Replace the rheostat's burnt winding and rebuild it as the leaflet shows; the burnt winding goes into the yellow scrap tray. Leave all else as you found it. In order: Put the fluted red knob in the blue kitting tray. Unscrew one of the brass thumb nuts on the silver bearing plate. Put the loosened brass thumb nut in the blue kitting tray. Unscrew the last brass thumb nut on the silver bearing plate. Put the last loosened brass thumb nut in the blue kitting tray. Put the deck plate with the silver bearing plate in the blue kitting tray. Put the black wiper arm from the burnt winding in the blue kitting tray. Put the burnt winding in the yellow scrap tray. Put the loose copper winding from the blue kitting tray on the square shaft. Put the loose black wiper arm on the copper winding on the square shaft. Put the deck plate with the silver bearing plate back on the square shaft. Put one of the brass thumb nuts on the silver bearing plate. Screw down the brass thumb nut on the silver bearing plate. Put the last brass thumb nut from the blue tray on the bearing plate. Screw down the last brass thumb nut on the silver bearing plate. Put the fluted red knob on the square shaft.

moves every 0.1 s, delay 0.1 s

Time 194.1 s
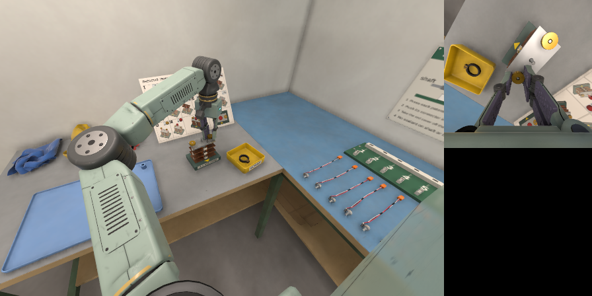C541 R487600388500600500407500536022e436561317

R500500501501439500500
R499499500501437500500
R500500500500438500500
R500500501500437500500
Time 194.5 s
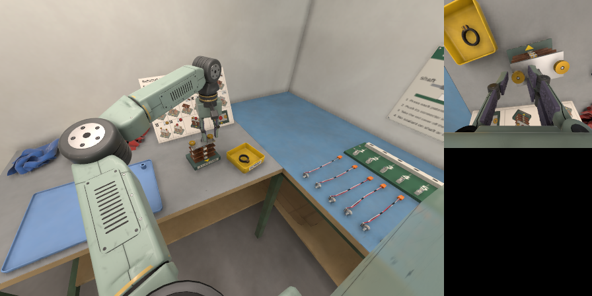C541 R487600389500600500408500460037e436555316

R500500500500438500500
R499499500501437500500e500494498
R499500500500437500500
R500500500500439499500
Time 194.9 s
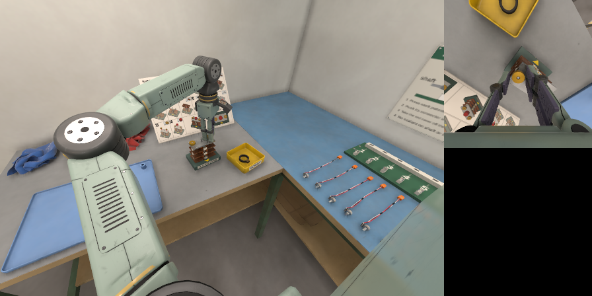C541 R486600389500600500475500403031e437552315

R500500500500437500500
R499500500501437500500
R500500500501437500500
R499500499500437500500e501493497
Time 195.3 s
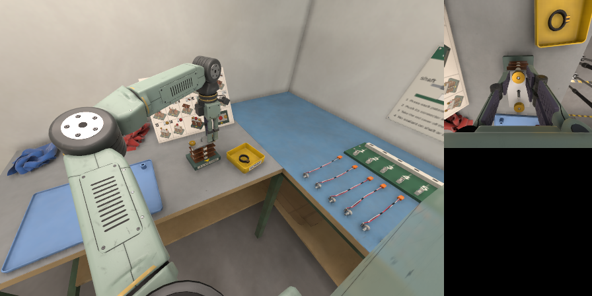C541 R486600389500600500559500419031e437548314

R500500499500438500500e499502500
R500500500500437500500e498504500
R500500500500438500500
R500500499500437500500e499502500
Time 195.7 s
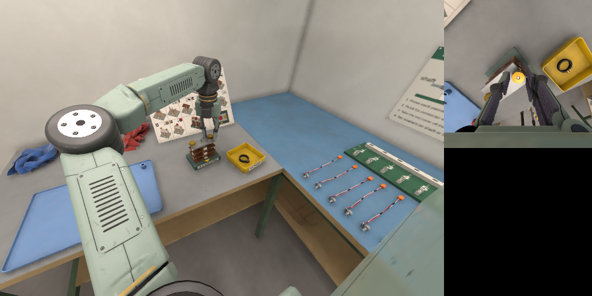C541 R486600389500600500600500496031e437547313

R500499499500436500500
R500500500500437500500e500499499
R500500500500438500500e499502500
R501500500500438500500
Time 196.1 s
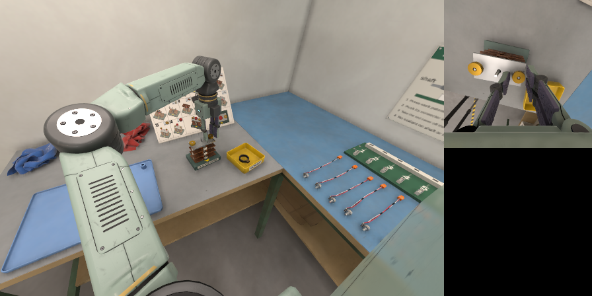C541 R486600388500600500565500576031e437546313

R500500500500437500500e499502500
R500500500500446500478e499504501
R500501500500488500500
R500500500500533500500
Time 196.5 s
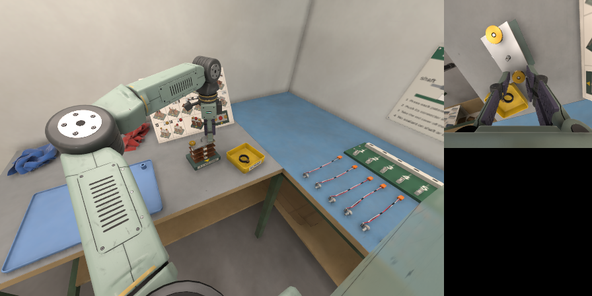C541 R486600388500600500485500599031e437547313

R500499500500558500500
R500499500500562500500
R500499500500563500500
R500499500500563500500
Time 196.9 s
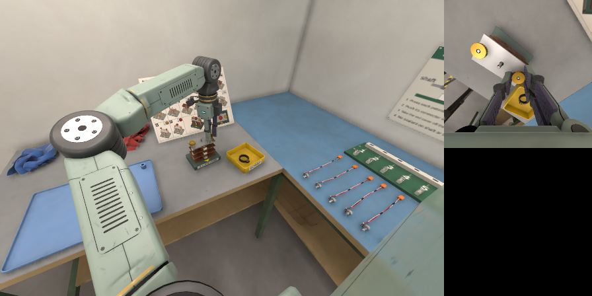C541 R486600388500600500547500588022e436551314

R500499500500564500500
R500499500500564500500
R500499500500562500500
R500499500500562500500
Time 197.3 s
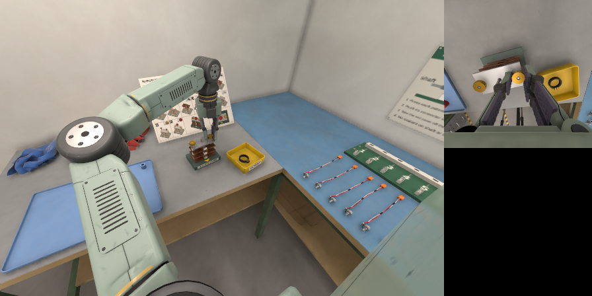C541 R486600388500600500598500518022e436555315

R500499500500561500500
R500499500500561500500
R500499500500550500500
R500499500500539500500
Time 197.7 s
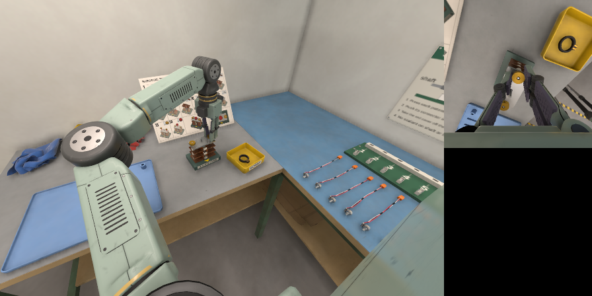C541 R486600389500600500570500429022e435558316

R500499500500533500500e501494499
R500499500500531500500
R500499500500531500500
R500499500500531500500
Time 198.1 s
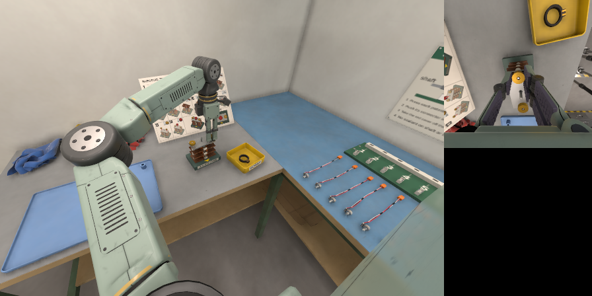C541 R487600389500600500535500406022e436557316

R500499500500531500500
R500499500500531501500
R500499500500531501500
R500499500500531500500
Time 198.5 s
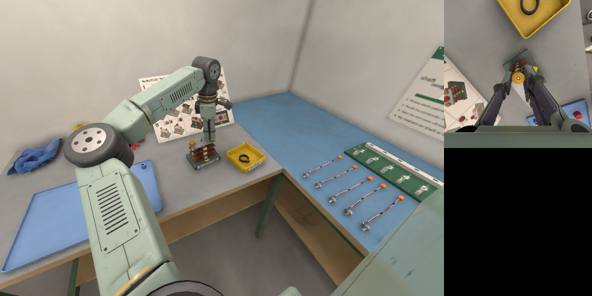C541 R487600389500600500491500400022e436559317

R500499500500531500500
R500499500500530500500e501491498
R500499500500523500500
R500499500500515500500
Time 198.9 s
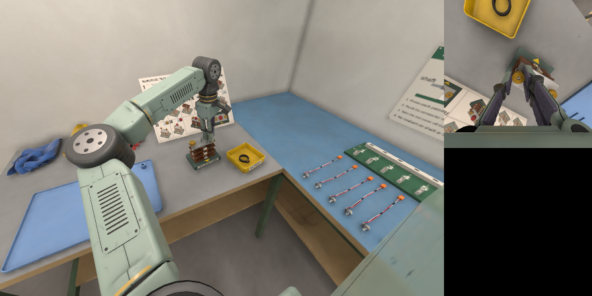C541 R487600389500600500449500414022e436558316

R500500500500496500500
hold
R500500500500495500500
hold
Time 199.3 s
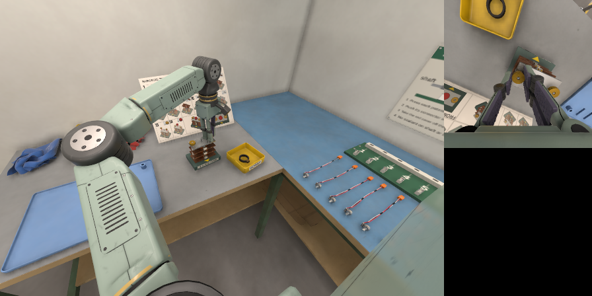C541 R487600389500600500446500416022e436557316

hold
R500500500500500500514
R500500500500500500511
hold
hold
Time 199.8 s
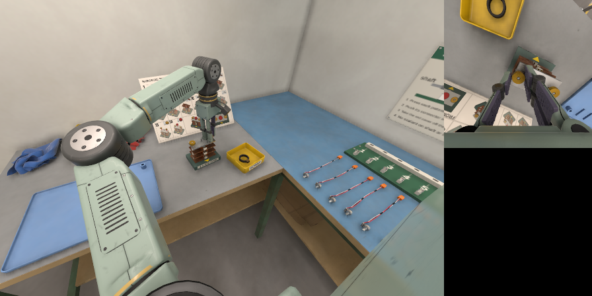C541 R487600389500600500446500416029e436557316

hold
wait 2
R500494500
R500487500
R499478498
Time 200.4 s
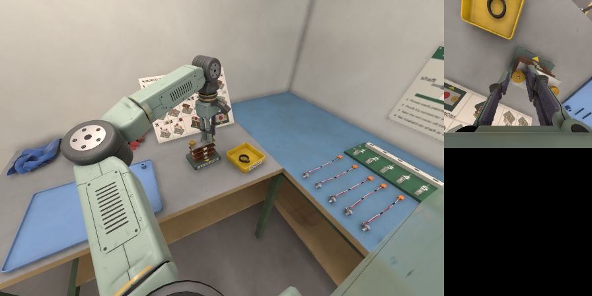C541 R487598389500600500446500416033e436556316

R496474495
R488480487
R480490479
R471499470500501500500
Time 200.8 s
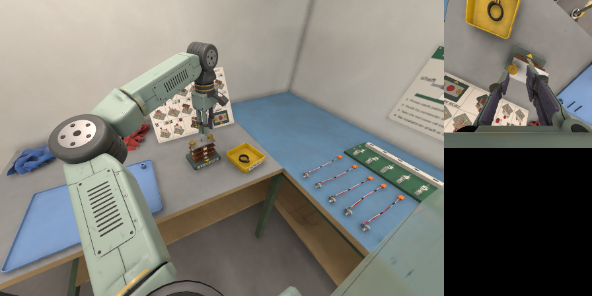C541 R483590385500600500446500416033e435552314

R466502463500502500505
R464504461499502500500
R464505461499502500503e468501460
R464508461e470502458
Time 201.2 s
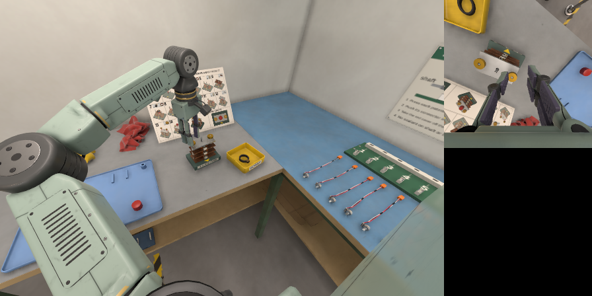C541 R469591370500600501444501417038e421553301

R464510461499501500500
R464513461499501500500e475502453
R464515461499502500500e479497449
R466516462499502500505e482501451
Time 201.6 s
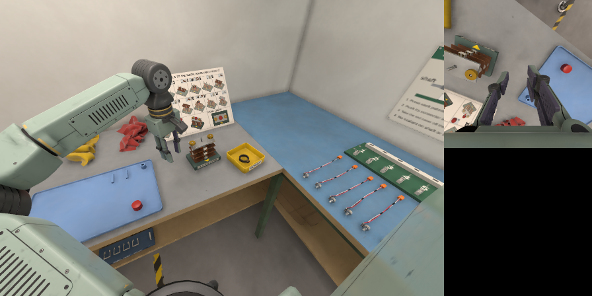C541 R454595355500600501442501418036e409554282

R465517462499501500504
R465517463499501500500
R465516462499501500500
R467515464499502500500e494505452
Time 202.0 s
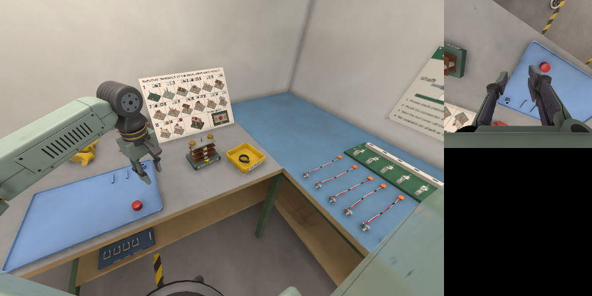C541 R440602339500600501441500420040e401557262

R469517467e499496453
R477521476
R487525486500500500505
R495523494
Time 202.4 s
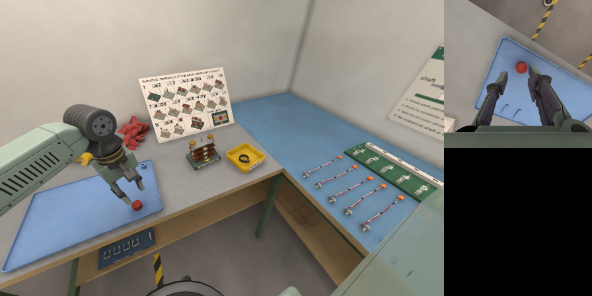C541 R428610327500600500439500420040e399559243

R498516498
R500509500499500500497
hold
hold
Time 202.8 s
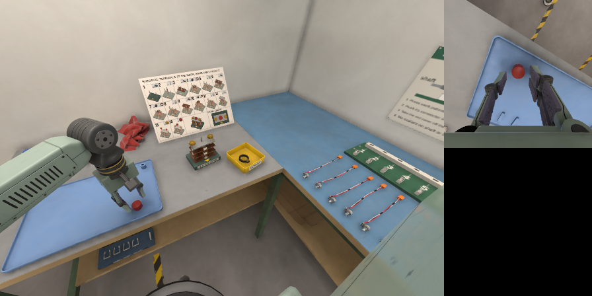C541 R427616326500600500439500421042e398563241

hold
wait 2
R500503500
R500507500
R500511500
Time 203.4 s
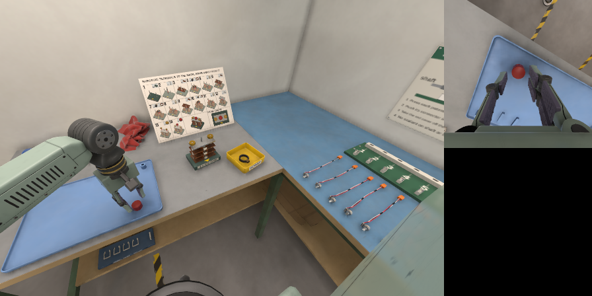C541 R427617327500600500439500421041e398563241

R500512500
R500511500
R500508500
hold
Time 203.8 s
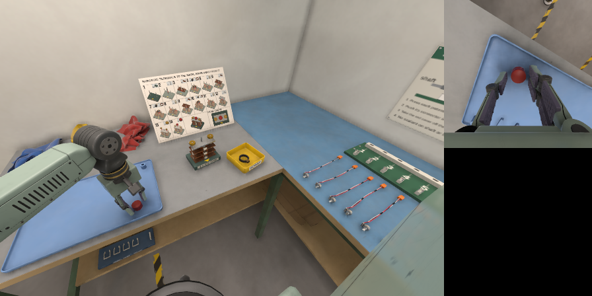C541 R427622327500600500439500421041e398565241

hold
R500500500501500500460
hold
hold
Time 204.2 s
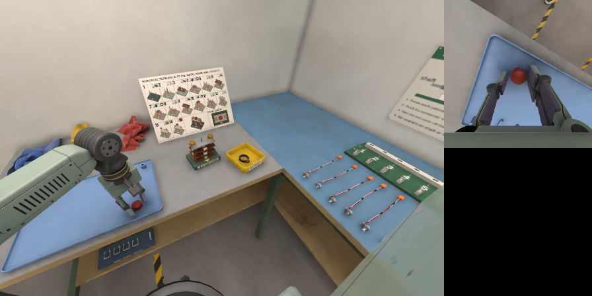C541 R427622327500600500439500421037e398566241

hold
hold
hold
hold
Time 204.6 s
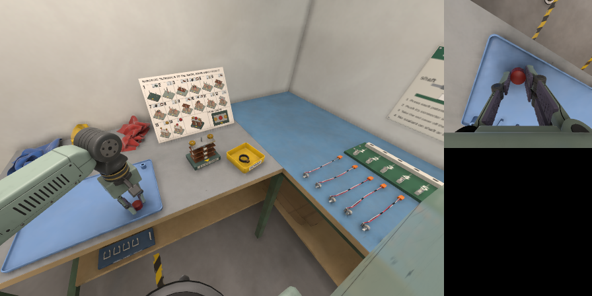C541 R427622327500600500439501421028e398566241

hold
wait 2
R500493500
R500485500
R503474504500499500500
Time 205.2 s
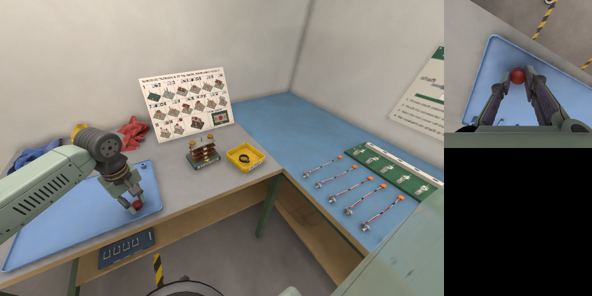C541 R427621326500600500439501421027e398566241

R508468510500496500500
R518470521499491500500
R528474532499486500500
R534477539500484500500
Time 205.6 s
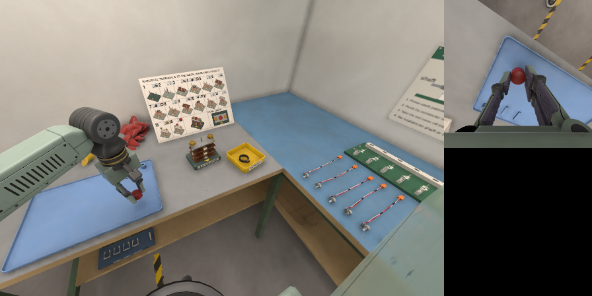C541 R431610331500600500444500417027e399559247

R535477540501483500500
R534477540501483500500
R535476541501482500500
R535477541501483500500
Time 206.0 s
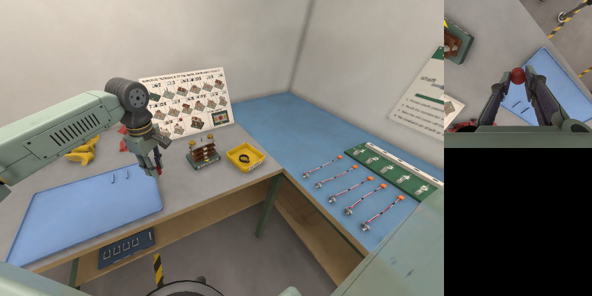C541 R445600347500600500466500406027e405549267

R536478541501482500500e523493549
R536481541500482500500e525497549
R536484542500482500500e530494547
R536487542501482500500
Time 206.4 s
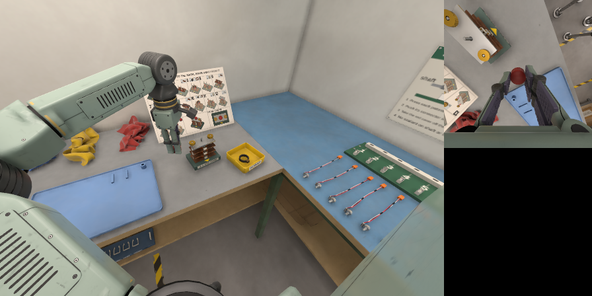C541 R461591364500600499491499400027e415545287

R536490542502482500500
R529498535501486500500
R520505525501490500500
R511512514501494500500
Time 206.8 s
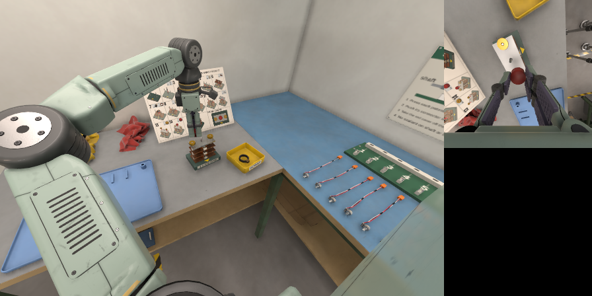C541 R475587380500600499515499401027e429542304

R504515505
R500511501
hold
hold
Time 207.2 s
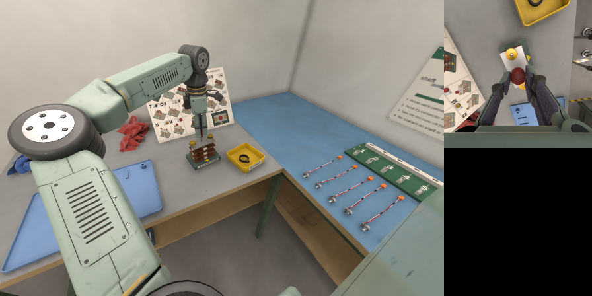C541 R478592383500600500521500402027e432544307

hold
R500503500500499500500
R500506499
R500509499
R500509500
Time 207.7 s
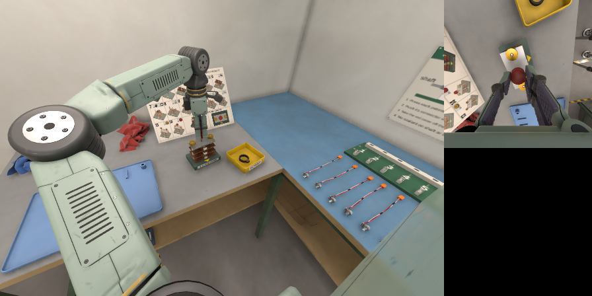C541 R478593383500600500522500402027e431544307

R500508500
R500507500
R499506500
R499505500
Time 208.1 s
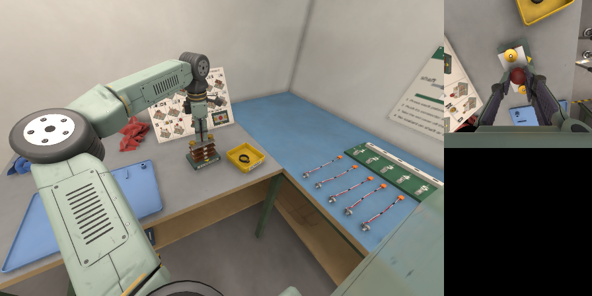C541 R478596383500600500521500402027e431546307

R500503500
hold
hold
R500501500500500500515
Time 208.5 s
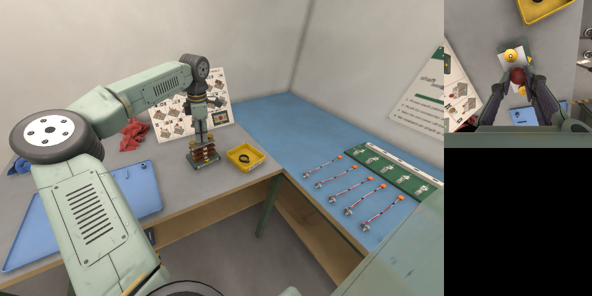C541 R478597383500600500521500402027e430546307

R500500500
hold
hold
R500499500
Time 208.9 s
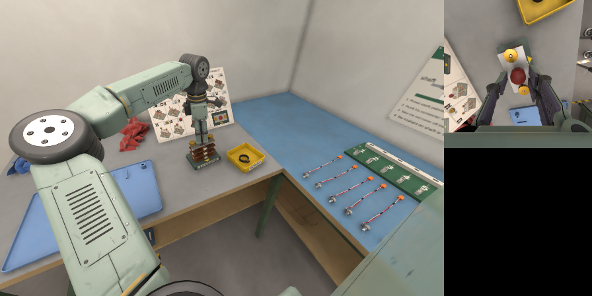C541 R478597383500600500521500402043e430546307

hold
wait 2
R500496500
R500490500500500500506
R500481500
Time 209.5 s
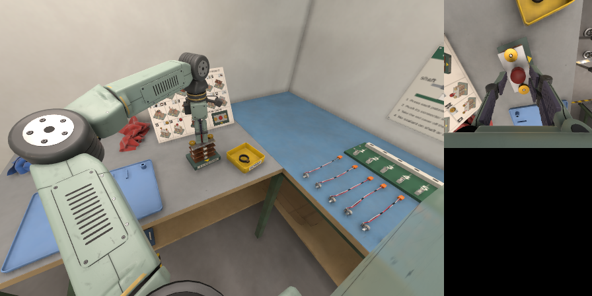C541 R478596383500600500521500402043e430546307

R500474498500500500512
R501472493
R501472487500500500511
R502475481e495495492
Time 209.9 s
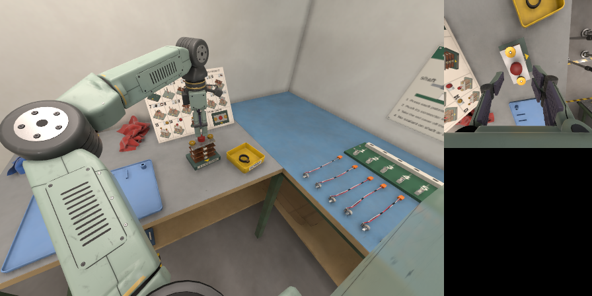C541 R478584381500600501521500402058e432540305

R502479477499500500519e492500492
R502483476
R502485478500500500518
R501489483
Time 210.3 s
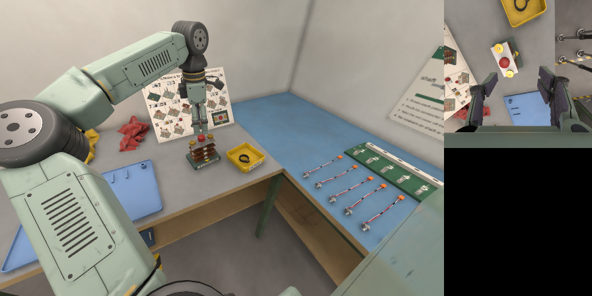C541 R479577372500600500521500402078e429539301

R501493489
hold
R500499499499500500500
hold
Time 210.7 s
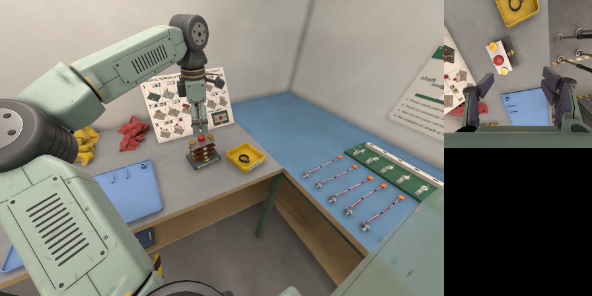C541 R479574368500600501521501402090e427537298

hold
hold
hold
hold
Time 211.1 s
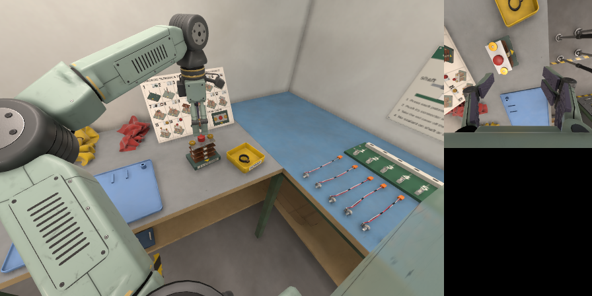C541 R479574368500600500521500402090e427537298

hold
hold
hold
hold
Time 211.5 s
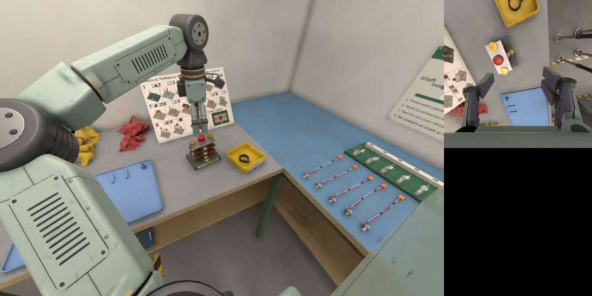C541 R479574368500600500521500402090e427538298

done
